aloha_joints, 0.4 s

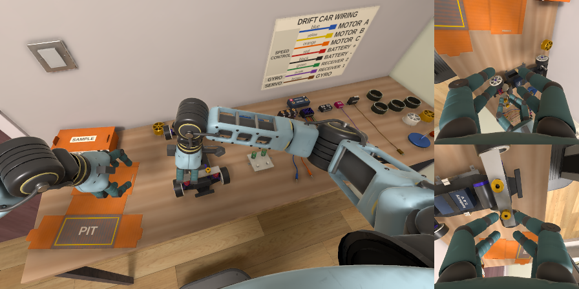R joints 56 26 -70 104 -118 91 83, 428 -22 138, 4 16 -99, -97 23 0, 24, tips 18 -20 131, 19 20 131, -19 19 130, -19 -19 131. L joints 49 59 -57 132 -121 76 50, 435 140 202, 37 -26 -89, 88 -22 43, 36, tips 19 26 131, 19 -26 131, -19 -26 132, -19 26 131. Torso joints 763. Base. Head -17 53. Camera 125 -21 655, 58 -18 -80, -29 -96 0
[0.846, 1.036, -1.003, 2.307, -2.119, 1.330, 0.868, 0.32, 0.019, 0.026, 0.131, 0.019, -0.026, 0.131, -0.019, -0.026, 0.132, -0.019, 0.026, 0.131, 0.979, 0.458, -1.216, 1.821, -2.055, 1.580, 1.453, 0.21, 0.018, -0.020, 0.131, 0.019, 0.020, 0.131, -0.019, 0.019, 0.130, -0.019, -0.019, 0.131, 0.763, 0.000, 0.000, 0.000, -0.299, 0.920]

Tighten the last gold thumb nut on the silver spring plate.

[0.846, 1.037, -1.003, 2.307, -2.120, 1.331, 0.868, 0.33, 0.019, 0.026, 0.131, 0.019, -0.026, 0.131, -0.019, -0.026, 0.132, -0.019, 0.027, 0.131, 1.060, 0.445, -1.290, 1.736, -1.874, 1.584, 0.598, 0.06, 0.018, -0.011, 0.131, 0.019, 0.011, 0.131, -0.019, 0.011, 0.131, -0.019, -0.011, 0.131, 0.763, 0.000, 0.000, 0.000, -0.298, 0.920]
